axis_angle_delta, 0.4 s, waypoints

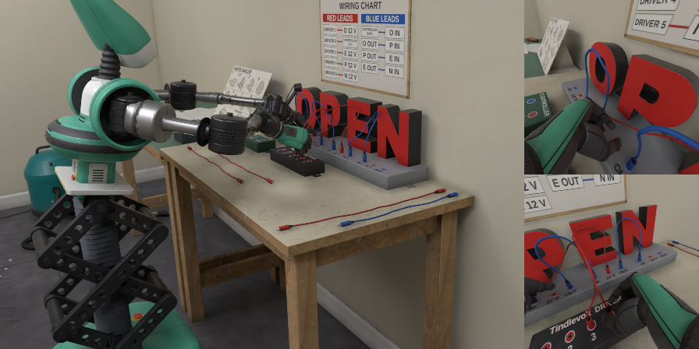R 649 -142 81, 46 53 -71, 76 -65 0, 8, tips 15 30 124, 15 64 125, 6 44 74, -10 40 66, -22 40 59. L 780 -2 87, 65 -26 -71, -37 -93 0, 8, tips 15 -31 124, 15 -63 125, 7 -44 74, -10 -40 66, -22 -39 59. Base. Camera -256 -1699 578, 41 86 -31, 89 -45 -6

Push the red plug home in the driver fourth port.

right position: 0.1 0.2 0.1; rotation: 0.23 -0.76 -0.61 0.9; gripper: 0.0; thumb: 0.0 0.7 0.0; index: 0.0 -0.5 0.0; middle: 0.0 0.0 0.0; ring: 0.0 0.0 0.0; little: 0.0 0.0 0.0
left position: 0.0 0.0 0.0; gripper: 0.8; thumb: 0.0 0.1 0.0; index: 0.0 -0.1 0.0; middle: 0.0 0.0 0.0; ring: 0.0 0.0 0.0; little: 0.0 0.0 0.0
base: 0.0 0.0 0.0
